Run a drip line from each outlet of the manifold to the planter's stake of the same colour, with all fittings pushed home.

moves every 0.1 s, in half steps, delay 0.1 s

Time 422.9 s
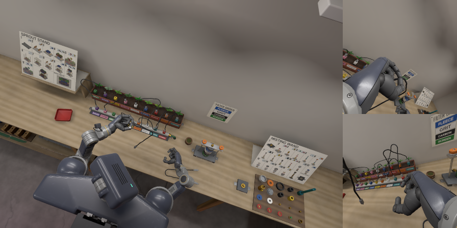C558 R543818361424553538545500589019t517523606i517570608m506543574r490540566l478539559e525837276 L491754380600509497497500400000t518463606i520449608m507455563r490457556l478458551e415825351

hold
hold
hold
hold
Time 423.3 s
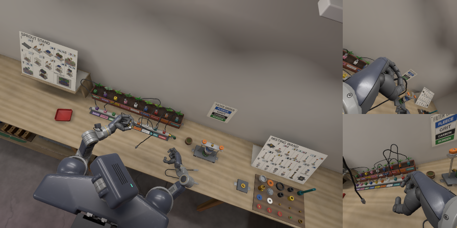C558 R543818361424553538545500589019t517523606i517570608m506543574r490540566l478539559e525837276 L491754380600509497497500400000t518463606i520449608m507455563r490457556l478458551e415825351

hold
hold
hold
hold
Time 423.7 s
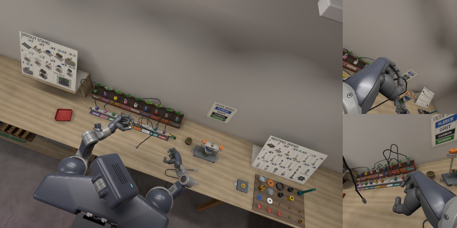C558 R543818361424553538545500589019t517523606i517570608m506543574r490540566l478539559e525837276 L491754380600509497497500400000t518463606i520449608m507455563r490457556l478458551e415825351

hold
hold
hold
hold
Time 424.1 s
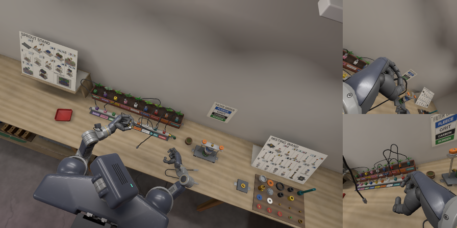C558 R543818361424553538545500589019t517523606i517570608m506543574r490540566l478539559e525837276 L491754380600509497497500400000t518463606i520449608m507455563r490457556l478458551e415825351

hold
hold
R490502500500498502500
R477506504501494504500
R458512509503486509500
